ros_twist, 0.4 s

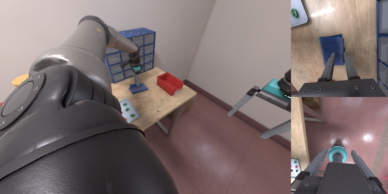R 401 5 989, 0 0 -100, 0 -100 0, 80. L 332 562 819, -1 -4 -100, 15 99 -4, 27. Camera 56 65 1262, 40 56 -72, 82 -58 0

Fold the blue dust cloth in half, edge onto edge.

right_twist: {linear: {x: 0.000, y: 0.000, z: 0.000}, angular: {x: 0.00, y: 0.00, z: 0.00}}
right_gripper: {position: 0.080}
left_twist: {linear: {x: -0.008, y: 0.017, z: 0.054}, angular: {x: 0.15, y: 0.00, z: -0.64}}
left_gripper: {position: 0.027}
